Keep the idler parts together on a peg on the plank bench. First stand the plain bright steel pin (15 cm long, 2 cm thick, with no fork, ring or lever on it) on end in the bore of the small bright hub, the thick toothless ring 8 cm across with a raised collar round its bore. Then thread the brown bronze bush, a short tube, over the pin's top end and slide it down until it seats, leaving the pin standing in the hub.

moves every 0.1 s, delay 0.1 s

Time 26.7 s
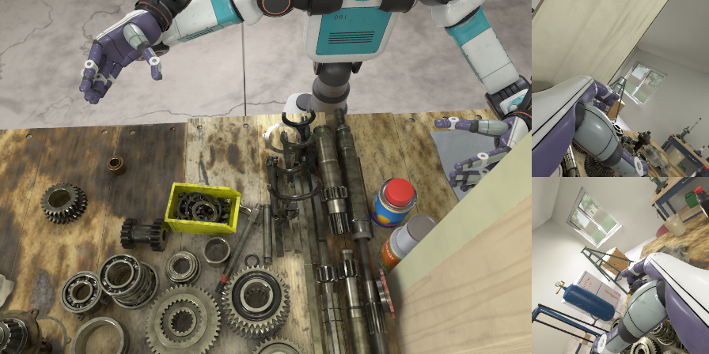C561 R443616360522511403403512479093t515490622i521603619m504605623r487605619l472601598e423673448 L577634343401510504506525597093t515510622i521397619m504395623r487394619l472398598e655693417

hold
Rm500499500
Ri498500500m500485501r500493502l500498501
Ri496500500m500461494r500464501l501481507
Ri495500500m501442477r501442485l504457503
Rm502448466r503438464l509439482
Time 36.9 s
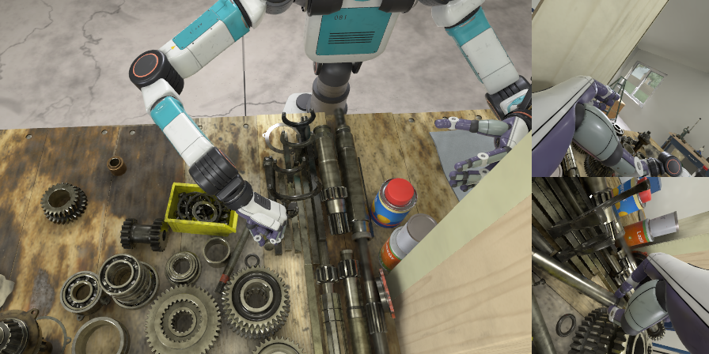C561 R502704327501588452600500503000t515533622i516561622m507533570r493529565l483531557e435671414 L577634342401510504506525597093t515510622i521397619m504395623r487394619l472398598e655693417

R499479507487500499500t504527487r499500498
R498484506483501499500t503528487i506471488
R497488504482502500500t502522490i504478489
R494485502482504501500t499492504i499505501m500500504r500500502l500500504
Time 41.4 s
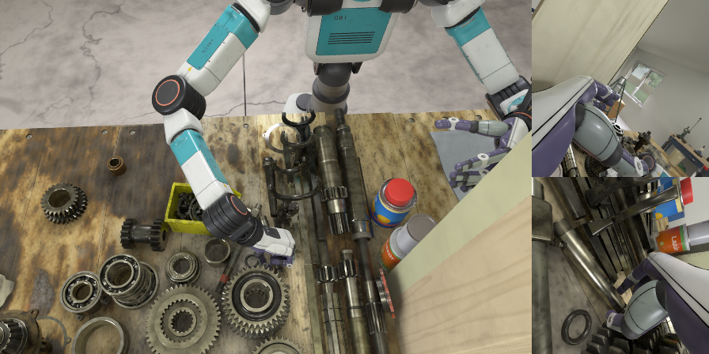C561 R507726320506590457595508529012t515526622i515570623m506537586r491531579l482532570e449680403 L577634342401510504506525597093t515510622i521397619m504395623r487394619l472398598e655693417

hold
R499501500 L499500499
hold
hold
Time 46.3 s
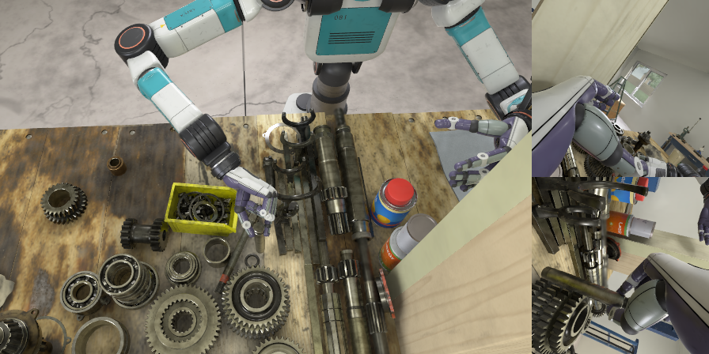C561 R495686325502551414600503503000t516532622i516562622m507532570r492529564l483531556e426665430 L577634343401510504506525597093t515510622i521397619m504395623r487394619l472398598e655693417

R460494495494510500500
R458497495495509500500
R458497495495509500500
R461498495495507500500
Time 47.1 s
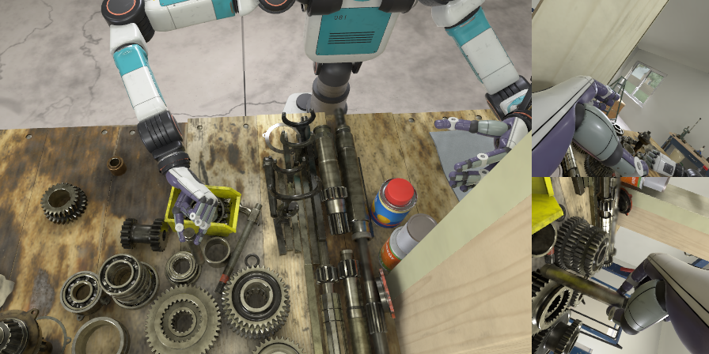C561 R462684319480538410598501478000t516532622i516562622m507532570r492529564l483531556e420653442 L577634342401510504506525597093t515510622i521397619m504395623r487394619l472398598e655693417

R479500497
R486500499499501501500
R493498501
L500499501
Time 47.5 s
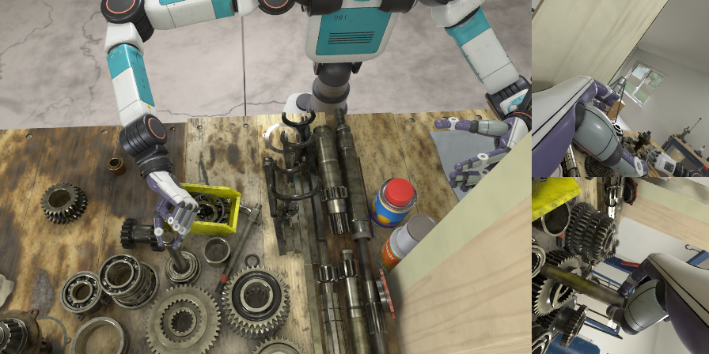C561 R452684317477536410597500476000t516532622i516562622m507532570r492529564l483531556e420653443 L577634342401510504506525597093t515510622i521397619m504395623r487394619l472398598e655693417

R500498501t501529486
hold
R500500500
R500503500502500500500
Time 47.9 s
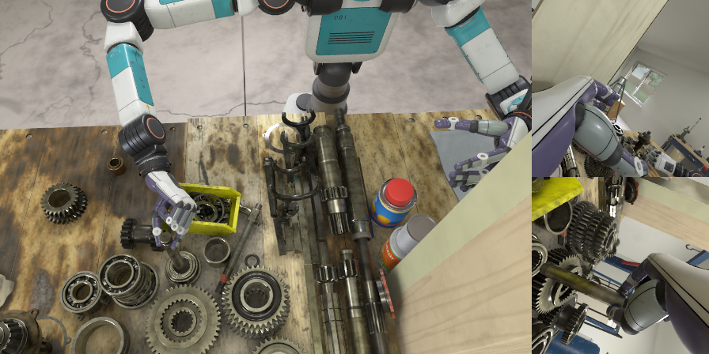C561 R452684317477536410597501475000t516532622i516562622m507532570r492529564l483531556e420652443 L577634342401510504506525597093t515510622i521397619m504395623r487394619l472398598e655693417

R500507499503500500500
R500510499502500500500
R500512499502500500500
R500513500
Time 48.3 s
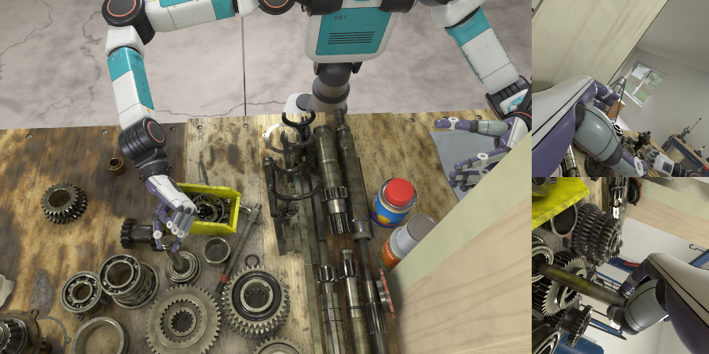C561 R452688317477539411597501475000t516533622i516562622m507532570r492529564l483531556e420655442 L577634342401510504506525597093t515510622i521397619m504395623r487394619l472398598e655693417

R500514500
R500514501
R500511501
R500507501
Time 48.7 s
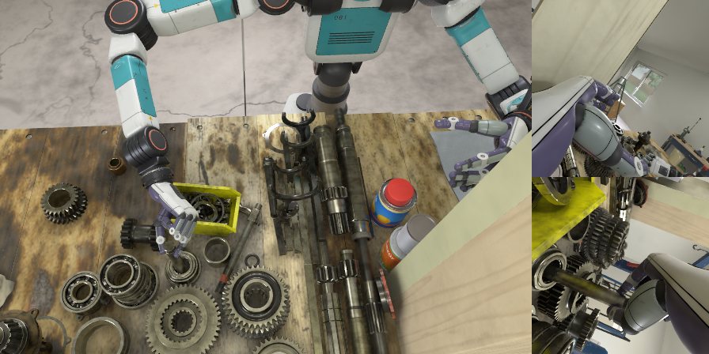C561 R452695316477540411597502475000t516533622i516562622m507532570r492529564l483531556e421658441 L577634342401510504506525597093t515510622i521397619m504395623r487394619l472398598e655693417

R500504502
L500499502
R500498501
R500498500
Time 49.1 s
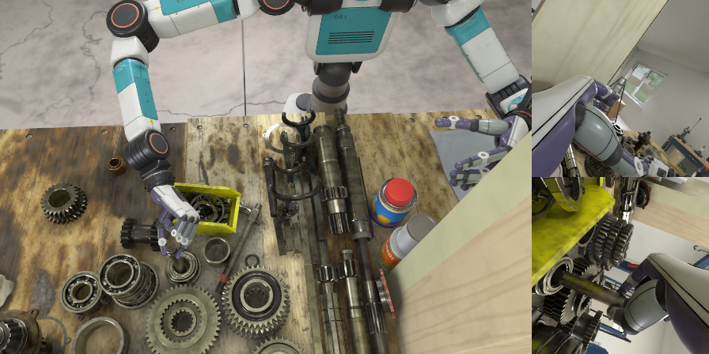C561 R452697317477540411597502475000t516533622i516562622m507532570r492529564l483531556e421659441 L577634343401510504506525597093t515510622i521397619m504395623r487394619l472398598e655693417

R500498501
R500499501
R500500502
R501502502
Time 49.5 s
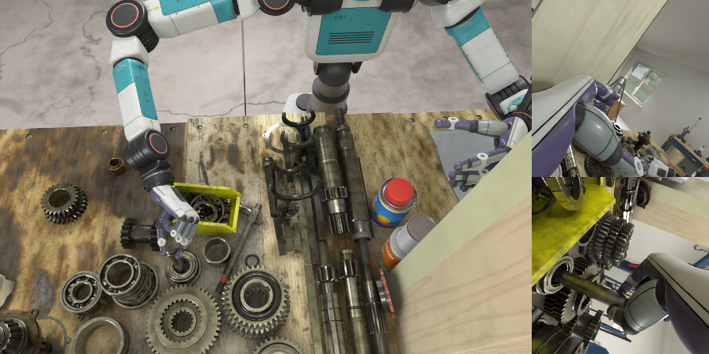C561 R452697317477540411597502475000t516533622i516562622m507532570r492529564l483531556e421660441 L577634342401510504506525597093t515510622i521397619m504395623r487394619l472398598e655693417

R502503501
hold
R500502501
R499503501t501515494i502485496r500500499
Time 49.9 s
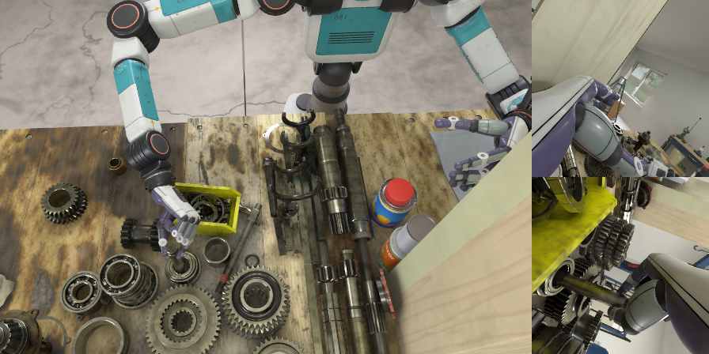C561 R452698317477539411597502475000t514533622i516562622m507532570r492529564l483531556e421660441 L577634343401510504506525597093t515510622i521397619m504395623r487394619l472398598e655693417

Rt501500500i500499500r500501500l500501500 L500499500
Rt501499500i500501500r499500500l499500500
R500502500r500500499l500499500
Rt501500500i500500499r500500499l501500500
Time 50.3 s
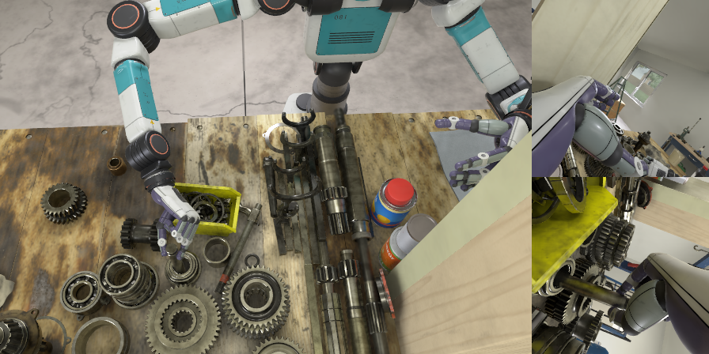C561 R452698317477539411597502475002t514531622i515564622m507532570r492529565l483532556e421660441 L577634343401510504506525597093t515510622i521397619m504395623r487394619l472398598e655693417

Rt501499500i500501500m500500501r500500501l501500501
Rt501495499i500505500m500500502l500500502
Rt501488500i500512501m500500506r500501507l500499505
Rt500491500m500500508r500501507l500499507
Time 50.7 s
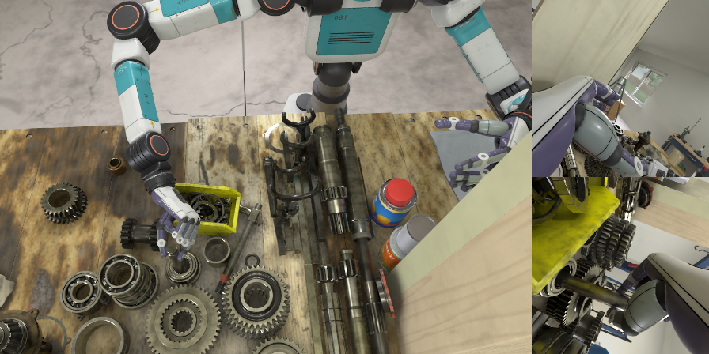C561 R452699317477540411597502475005t515529622i516566622m507532571r492529566l483531557e421661441 L577634342401510504506525597093t515510622i521397619m504395623r487394619l472398598e655693417

Rt500495500i500506500m499502510r500501504l500500506
R500500500m499502506r499501507l500501507 L500500500
R501500499i499498500m500501504r500500504 L501500500
R502496503t500496500i499503500m500501503r500501504l500501504
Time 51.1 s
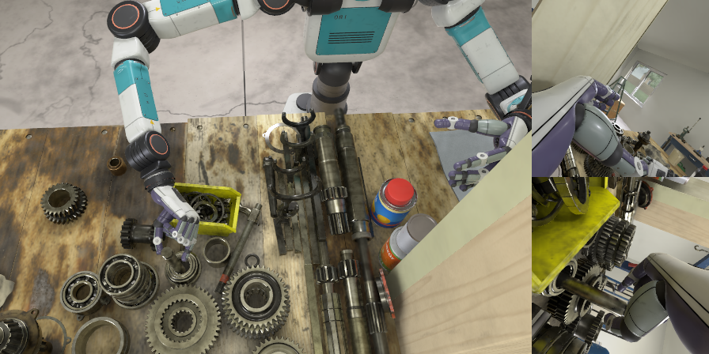C561 R452699317477540411597502475019t515521622i516576623m506534581r492530573l483531564e421661441 L577634343401510504506525597093t515510622i521397619m504395623r487394619l472398598e655693417

R504491510t500492500i500507500m500501503r500501502l500501502
R504488517t500490501i500510500m500501503l500501502
R505485520t500492500i500507500m500501503l500501502
R505485520m500501502l500501502
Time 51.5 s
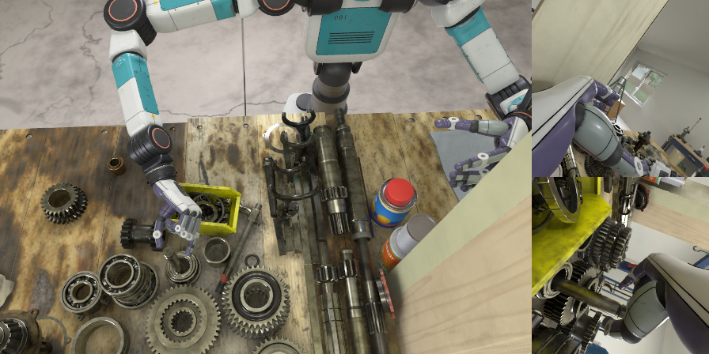C561 R453696321477539411597502475029t515514622i515582623m507535584r492531577l482532568e420655444 L577634343401510504506525597093t515510622i521397619m504395623r487394619l472398598e655693417

R505485519l500500502
R504487517m500501501
R502491511
hold
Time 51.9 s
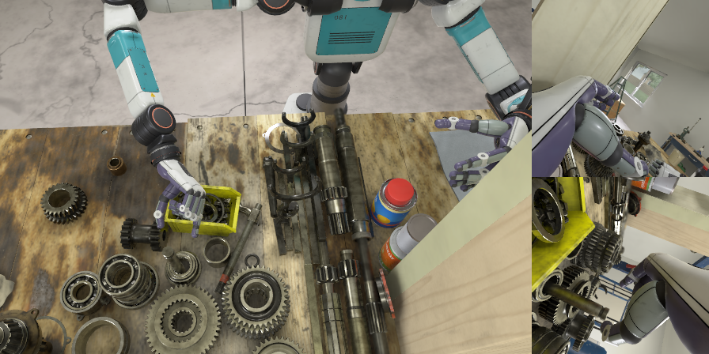C561 R455690329476540411597502475035t515510622i515585623m507536586r491531578l482532570e419642449 L577634343401510504506525597093t515510622i521397619m504395623r487394619l472398598e655693417

hold
hold
hold
hold
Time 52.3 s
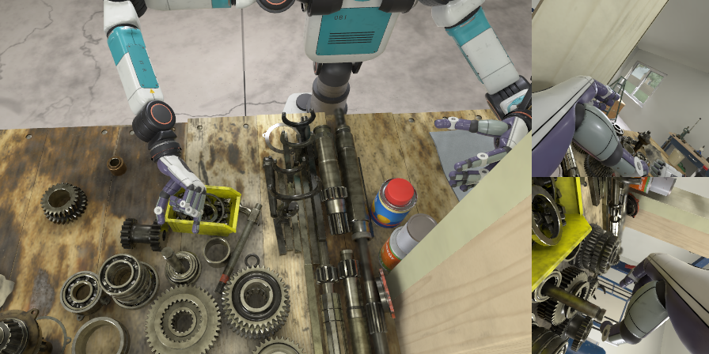C561 R455689330477540411597502475035t515510622i515585623m507536587r491531578l482532570e419641450 L577634343401510504506525597093t515510622i521397619m504395623r487394619l472398598e655693417

hold
R500499501
hold
hold
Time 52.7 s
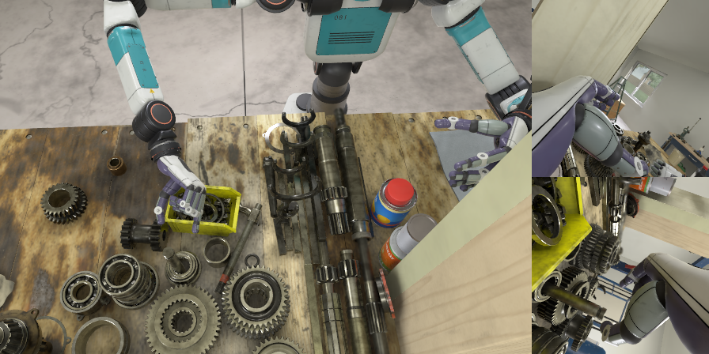C561 R455689330477540411597502475035t515510622i515585623m507536587r491531578l482532570e419642450 L577634343401510504506525597093t515510622i521397619m504395623r487394619l472398598e655693417

hold
L500499501
R500500500
R500500500 L499500499
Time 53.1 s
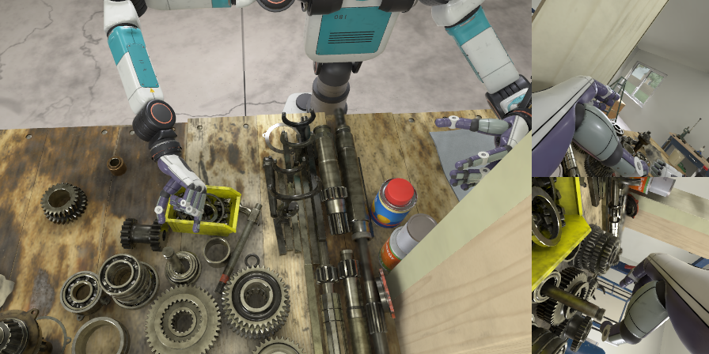C561 R455689330477540411597502476035t515510622i515585623m507536587r491531578l482532570e419641450 L577634343401510504506525597093t515510622i521397619m504395623r487394619l472398598e655693417

hold
hold
hold
hold
hold
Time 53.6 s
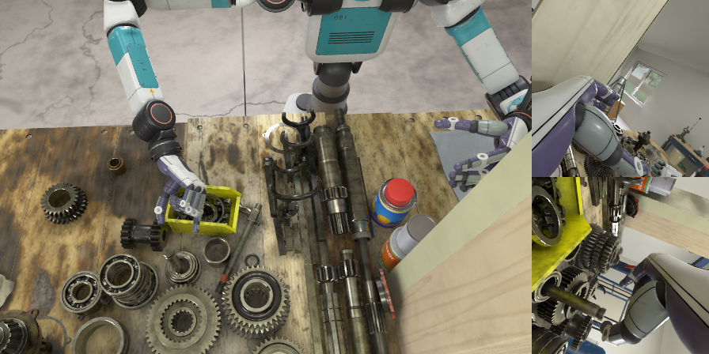C561 R455689330477540411597502475035t515510622i515585623m507536587r491531578l482532570e419642450 L577634342401510504506525597093t515510622i521397619m504395623r487394619l472398598e655693417

hold
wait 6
Rt500497501i501504500m499503507
Rt500491501i503510498m498513521
Rt500484501i506515497m497539534
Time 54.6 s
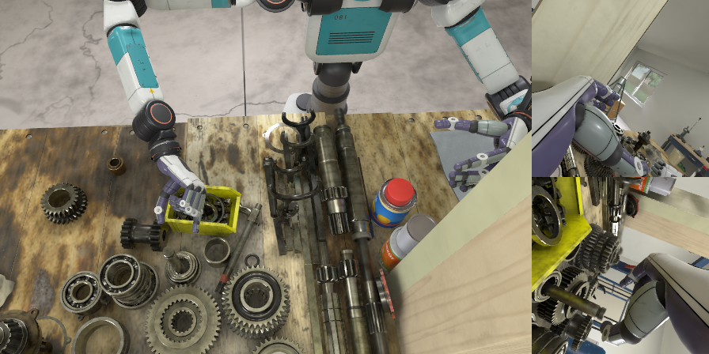C561 R455689330477540411597502475037t515509622i515586623m506537588r491531578l482532570e419641450 L577634342401510504506525597093t515510622i521397619m504395623r487394619l472398598e655693417

Rt500484500i506514497m500560529
Rt500488499i506509497m501554515
R500499501m503534502
Rm502514499
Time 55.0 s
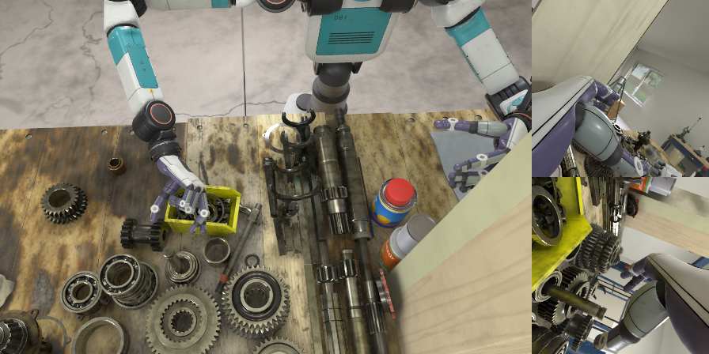C561 R455689330476540411597502475089t515492623i522602620m505591624r491531578l482532570e418642450 L577634342401510504507525597093t515510622i521397619m504395623r487394619l472398598e655693417

R501500499
R500499501500502499500t500502500i500498501m500497500
R494498506500508494500t500506500i500495502m500492500
R488497511501514488500t500509500i500492502m500489500
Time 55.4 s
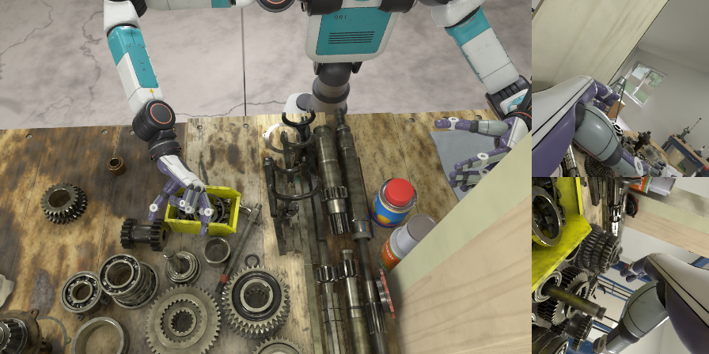C561 R455689330476540411597501474093t515490622i524603619m507604623r491531578l482532570e418641450 L577634342401510504506525597093t515510622i521397619m504395623r487394619l472398598e655693417

R484495515501519483500t500511500i500490503m500488500
R480495518501523480500t500511500i500490502m500489500
R477495520501526478500t500512500m500490500e501488518
R475494521501528477500t500509500i500492501m500496500
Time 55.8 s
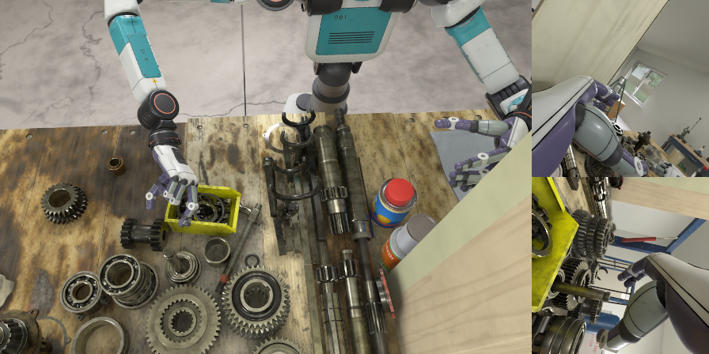C561 R448688336463548420584480449074t515502622i524592622m506590623r491531578l482532570e418636456 L577634342401510504506525597093t515510622i521397619m504395623r487394619l472398598e655693417

R475494521501528477500t500502500m500497500
R475495521501528477500t500499500
R475494520501527477500t499500500
R475493520501527477500t500502500i500501500
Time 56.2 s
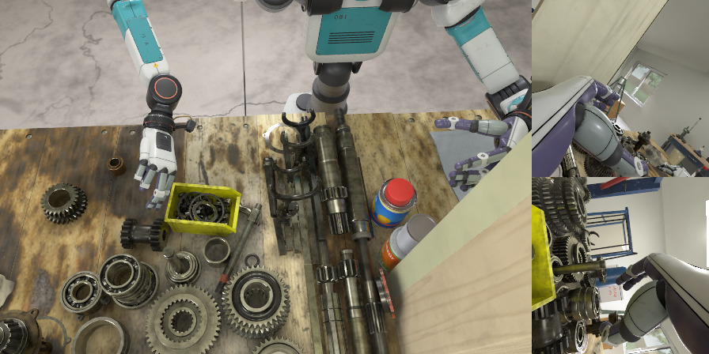C561 R437686346454565439544458421061t515508622i524585623m506585623r491531578l482532570e419631463 L577634343401510504506525597093t515510622i521397619m504395623r487394619l472398598e655693417

R475493520502527477500t500508499i500497500m500495499r500500498l500500499
R474494520502528477500t500501500i500500499m500499500r500500499l500500501
R473494520501528476500t500505500i500499500m500497500l500500501
R473495521501528476500t500498500i500501500m500502500
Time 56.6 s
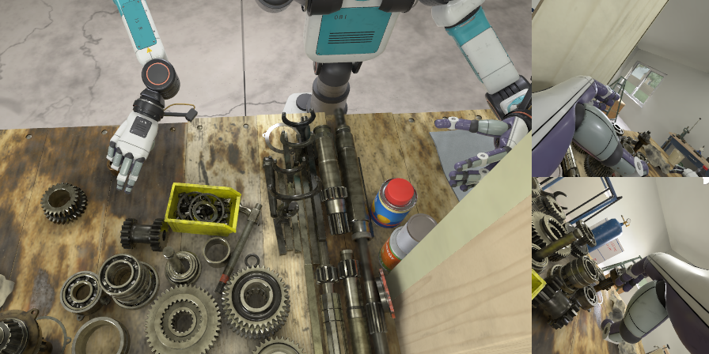C561 R425684355459582460493453412054t515513622i524583623m506582623r491531578l482532569e421626468 L577634343401510504506525597093t515510622i521397619m504395623r487394619l472398598e655693417

R475497523500527477500m500502500
R476500526498527479500
R477504531494527480500
R479509536491527480500
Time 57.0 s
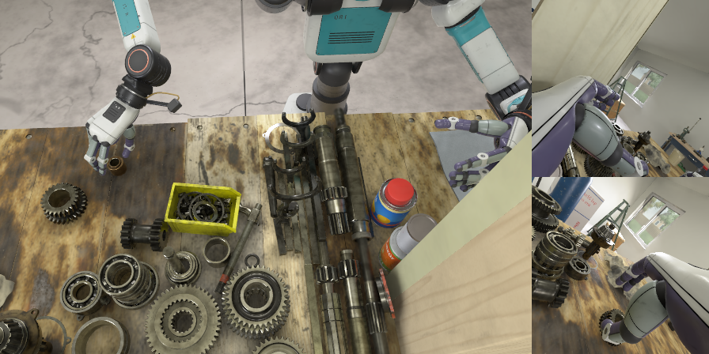C561 R415683365476593473443464426057t515512622i524584623m506584623r491531578l482532570e423622474 L577634342401510504506525597093t515510622i521397619m504395623r487394619l472398598e655693417

R481512541488527482500
R483516541487528483500
R484519541487528484500
R485521539487526485500
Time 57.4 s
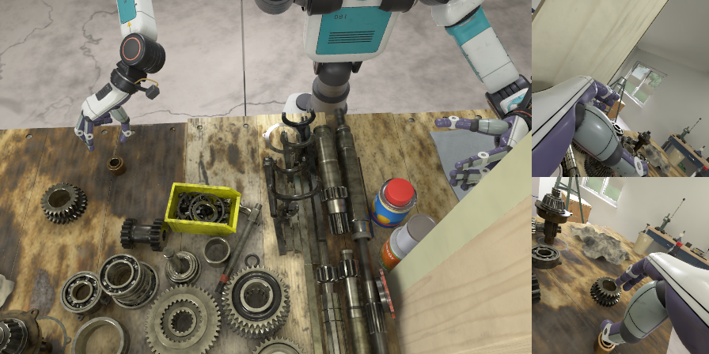C561 R407689382490593464411476462057t515511622i524584623m506584623r491531578l482532570e426621485 L577634343401510504506525597093t515510622i521397619m504395623r487394619l472398598e655693417

R488525532488523486500
R491530521490519488500
R495534510493514492500
R498534503496510494500
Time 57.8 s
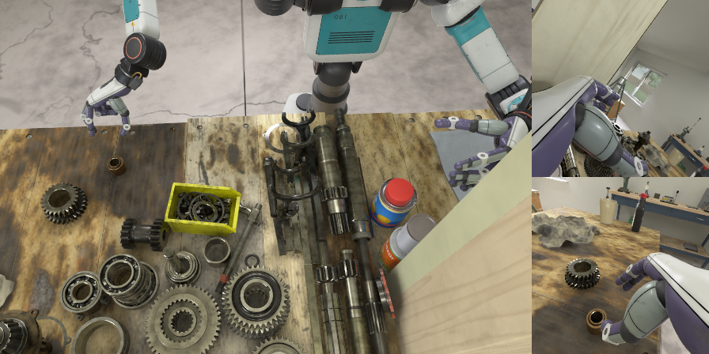C561 R401700395494586450400492499057t515511622i524584623m506584623r491531578l482532570e428625493 L577634343401510504506525597093t515510622i521397619m504395623r487394619l472398598e655693417

R499530500497507496500
R500523500498505497500
R501511500
R500502500
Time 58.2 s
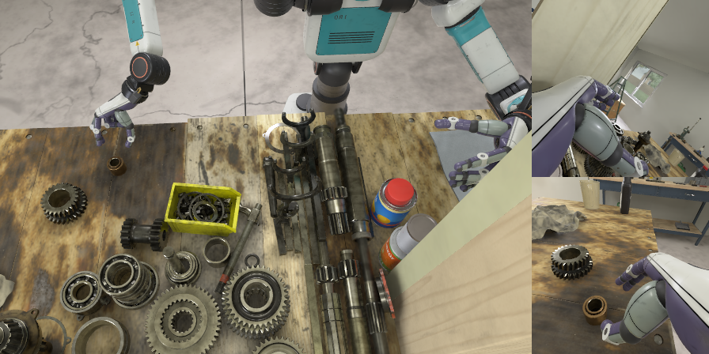C561 R401713395494584446401500511058t515511622i524584623m506584623r491531578l482532570e424631488 L577634342401510504506525597093t515510622i521397619m504395623r487394619l472398598e655693417

hold
hold
R500504495t500499500i500501500
R500509490t500504500i500499500m500497500l501500500
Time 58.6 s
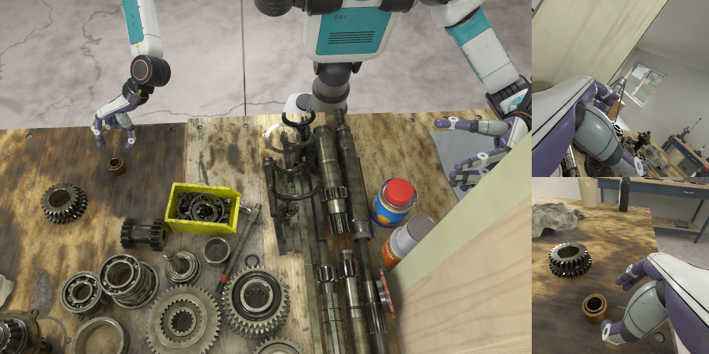C561 R401713395494584446401500511058t515511622i524584623m506584623r491531578l482532570e424631488 L577634343401510504506525597093t515510622i521397619m504395623r487394619l472398598e655693417

R499512486t500500501i500499500m500499500l500501501
R498513485t500503500m500498500l500501500
R499512486t501512498i500494500m500493499r500499497l501500498
R499511489t500501500i500498500m500499500r499500500l500500501
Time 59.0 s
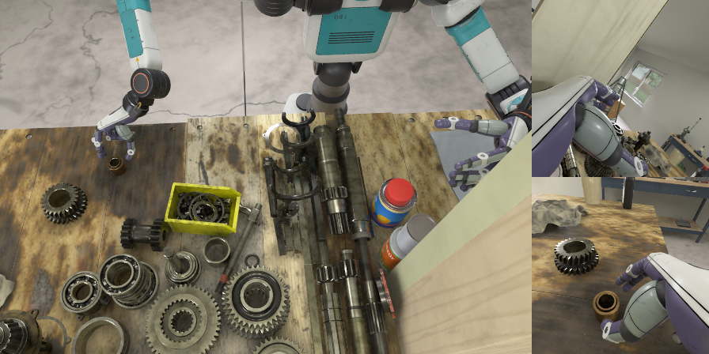C561 R400719389494584446401500511054t515513622i524583623m506582623r491531578l482532570e422635481 L577634343401510504506525597093t515510622i521397619m504395623r487394619l472398598e655693417

R499508492t500505500i500497500m500497500r500500499l501500500
R499505495t500494501i500501500m500503501r500500501l500500502
R500502497t500496500i500501500m500502500
hold
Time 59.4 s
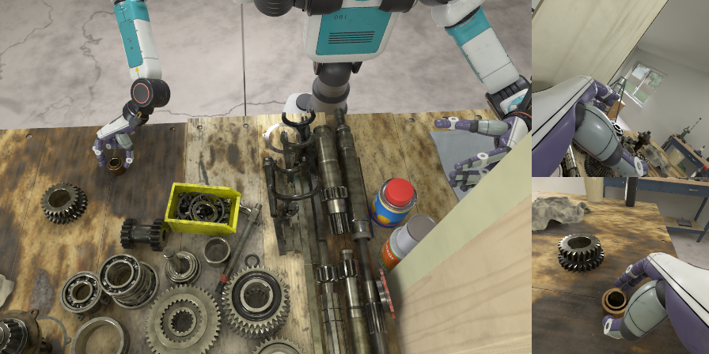C561 R400722386494584446401500511050t515515622i524581623m506581623r491531578l482532570e420637476 L577634343401510504506525597093t515510622i521397619m504395623r487394619l472398598e655693417

hold
Rt500501500m500498500
Rt500504500i500496500m500495500
hold
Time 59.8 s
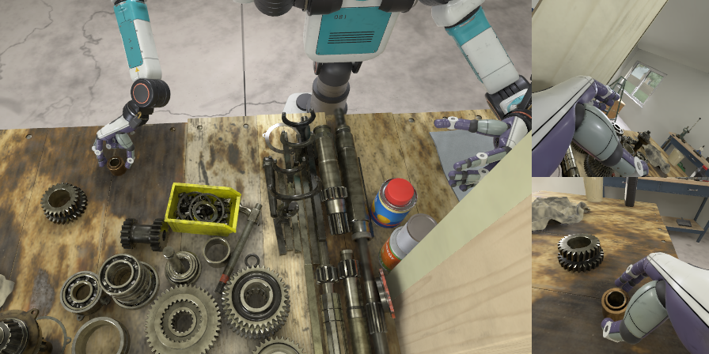C561 R400722386494584446401500511051t515514622i524581623m506580623r491531578l482532570e420637476 L577634343401510504506525597093t515510622i521397619m504395623r487394619l472398598e655693417

R500500499m500495500
Rt500502500i500496500m500495500
Ri500495500m500495500
R501499500t500502500i500494500m500495500
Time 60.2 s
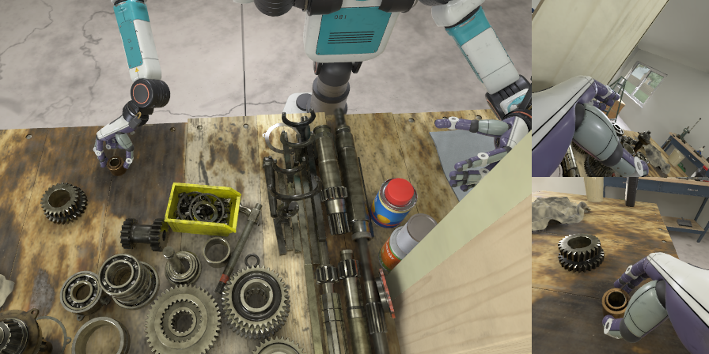C561 R400722386494584446401500511042t515518622i524576623m506574623r491531578l482532570e420637476 L577634343401510504506525597093t515510622i521397619m504395623r487394619l472398598e655693417

Rt500503500i500494500m500501500
R500500501t500499500i500493500m500501500
Rt500507499i500496499m500496499
Rt501519495i499491498m499489497r500499496l501500497
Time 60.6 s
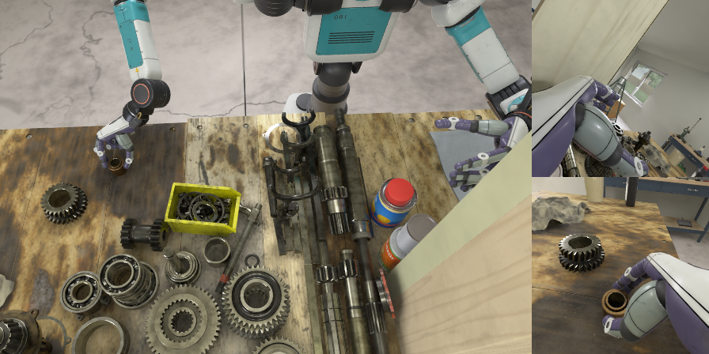C561 R400722386494584446401500511040t515517622i524571623m506574623r491531578l482532570e420637476 L577634343401510504506525597093t515510622i521397619m504395623r487394619l472398598e655693417

Rt502524494i498490498m499488497l502499496
Rt502519495i499491498m500492497r500499496
R500499501t502521494i499490498m500490497r500499496l502500496
Rt502522494i499489498r500499496l502500496
Rr500499496
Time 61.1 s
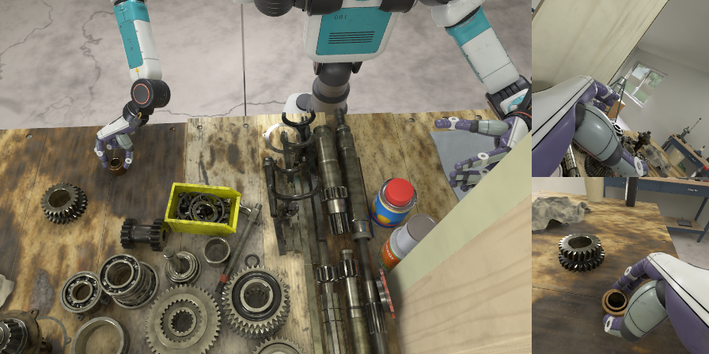C561 R400722386494584446401500511036t515519622i524571623m506571622r492530574l483531566e420637476 L577634343401510504506525597093t515510622i521397619m504395623r487394619l472398598e655693417

Rt502523494r500499496l501499496
R500498500i498488497m500489496r500499496l500499496
R500492500t502524493r500499496
R500483500m500488496r500499496l500500498
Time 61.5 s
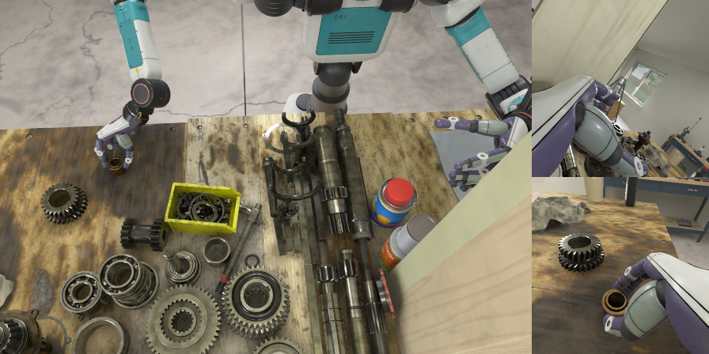C561 R400722386494584446401500511036t515520622i524570623m506571623r492529570l484530560e420637476 L577634343401510504506525597093t515510622i521397619m504395623r487394619l472398598e655693417

R502475498t503527492i498487498r500500496l500501498
R506469494499499500500t504529490i498485497m499486495e503496511
R510465488500497500500t504530490r500500497e502499508
R515463482500496500500r500500497
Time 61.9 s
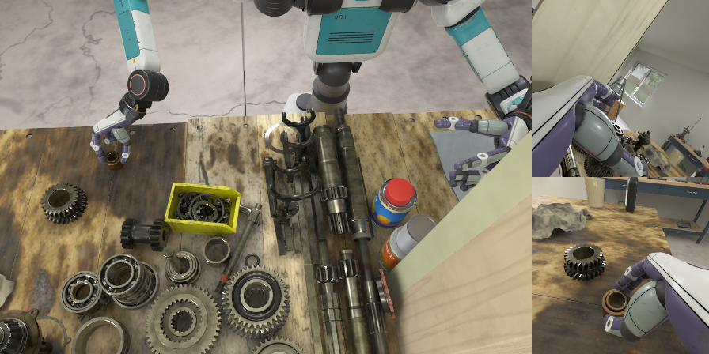C561 R401713384494584446401500511036t515520622i523570623m506571622r492528566l483531557e421635480 L577634342401510504506525597093t515510622i521397619m504395623r487394619l472398598e655693417

R519464476500495500500
R522465472499494500500 L500499501
R524467469499494500500
R524471469500495500500
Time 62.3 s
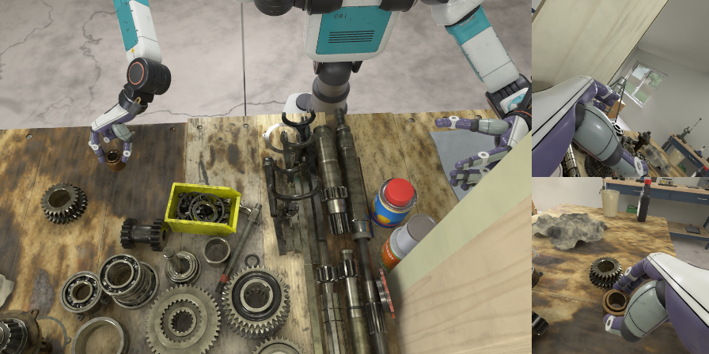C561 R409698374498584446400500503035t515520622i523570623m505571622r492528565l483531557e420636477 L577634343401510504506525597093t515510622i521397619m504395623r487394619l472398598e655693417

R526476467500494500500
R528480464500494500500
R529485462500494500500
R530488461499494500500
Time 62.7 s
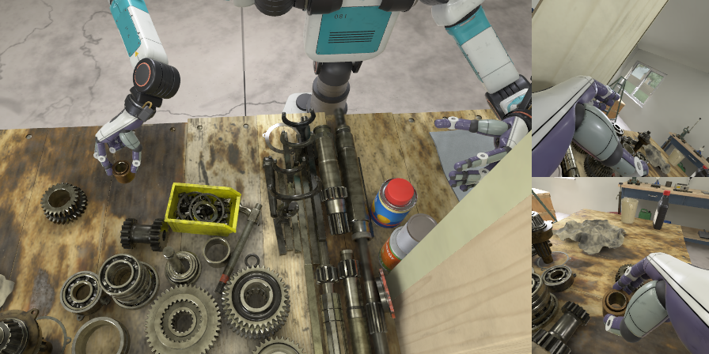C561 R421687360503584446400500495035t515520622i523570623m505571622r492528565l483531557e418639464 L577634343401510504506525597093t515510622i521397619m504395623r487394619l472398598e655692417

R531488461499494500500 L501500501
R531488461500494500500
R530490462500494500500
R529492464499495500500
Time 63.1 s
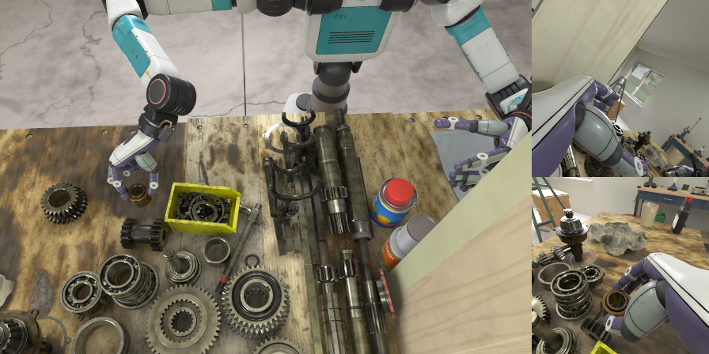C561 R434682342508584447401500486035t515520622i523570623m505571622r492528565l483531557e419644446 L577634342401510504506525597093t515510622i521397619m504395623r487394619l472398598e655693417

R525495468499497500500
R521497473
R517499479500499500500
R513500486
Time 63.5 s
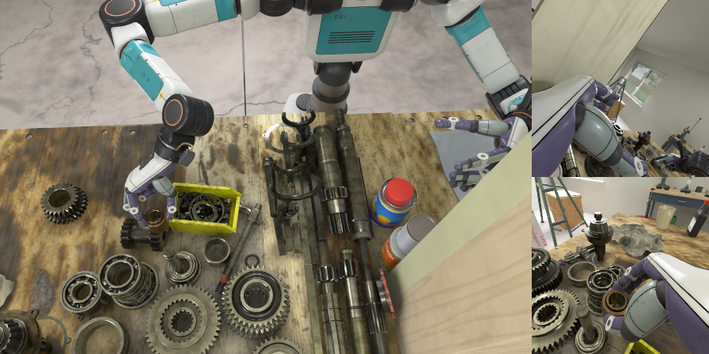C561 R445681328511584447402500481035t515520622i523570623m505571622r492528565l483531557e423649429 L577634342401510504506525597093t515510622i521397619m504395623r487394619l472398598e655693417

R507499493 L500499501
R501498499499500500500
hold
R500499501 L500500500
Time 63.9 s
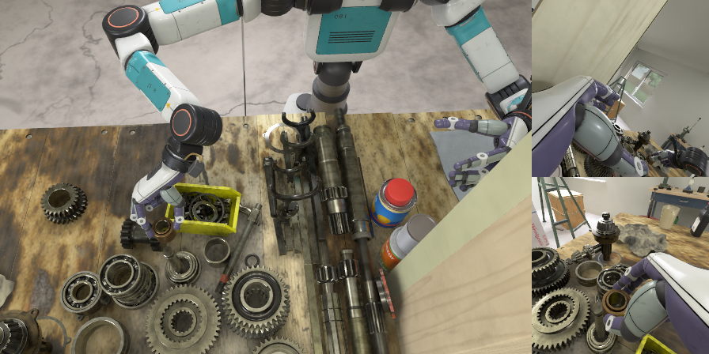C561 R449681324511584447402500480035t515520622i523570623m505571622r492528565l483531557e425650425 L577634343401510504506525597093t515510622i521397619m504395623r487394619l472398598e655692417

R501499500 L501500500
hold
R501499500
R501499496
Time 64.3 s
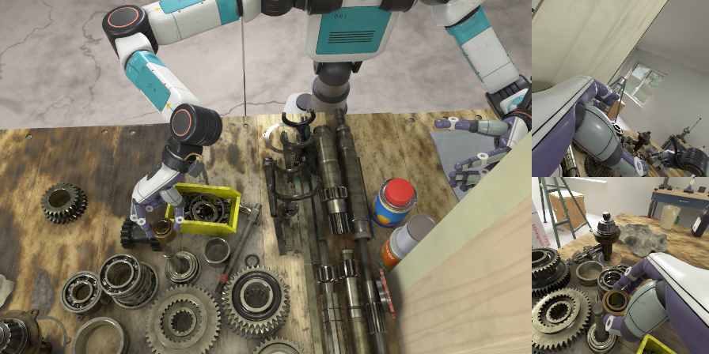C561 R449681324511584447402500480035t515520622i523570623m505571622r492528565l483531557e425650424 L577634343401510504506525597093t515510622i521397619m504395623r487394619l472398598e655693417

R501499491
R502499487501500500500
R502500485e507499485
R502501487501500500500
